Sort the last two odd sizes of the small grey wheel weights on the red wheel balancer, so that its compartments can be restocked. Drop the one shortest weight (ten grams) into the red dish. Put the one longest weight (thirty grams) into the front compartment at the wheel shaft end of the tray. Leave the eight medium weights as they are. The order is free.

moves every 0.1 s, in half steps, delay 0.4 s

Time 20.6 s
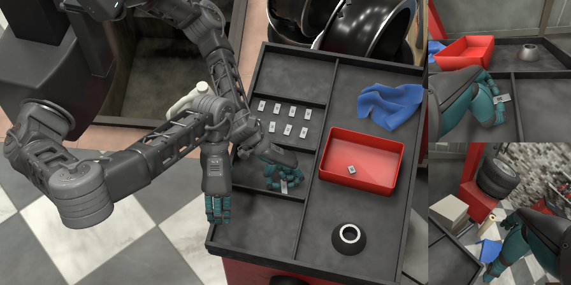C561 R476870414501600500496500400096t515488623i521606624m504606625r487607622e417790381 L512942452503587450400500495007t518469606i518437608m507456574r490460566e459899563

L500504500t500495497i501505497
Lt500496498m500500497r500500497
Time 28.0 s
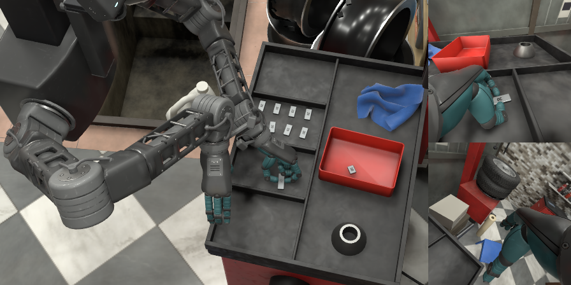C561 R476870414501600500496500400096t515488623i521606624m504606625r487607622e417790381 L510943457496587450400500507006t518469606i518439607m507456573r490460565e459898569

Lm500500497
L500492500m500500497r500499497
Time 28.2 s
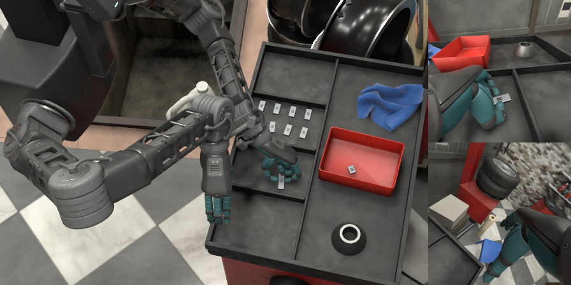C561 R476870414501600500496500400096t515488623i521606624m504606625r487607622e417790381 L510943457496587450400500507006t518468606i518439607m507456571r490459563e459898569

L499480498m500500497
L499460496497498500500t500500499i501504498m500500497r500499498
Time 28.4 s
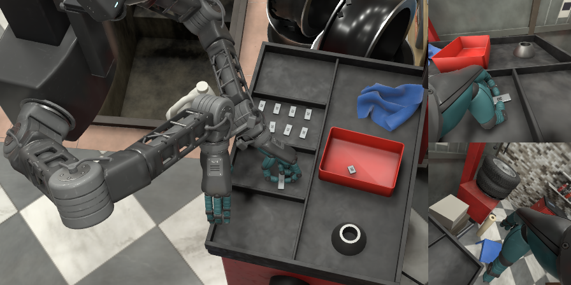C561 R476870414501600500496500400096t515488623i521606624m504606625r487607622e417790381 L510943457496587450400500507006t518468606i518439607m507456569r490459561e459898569

L497444492493498500500t499501500i500502499m500499498r500499499
L491434480484500501500m500500501r500499500
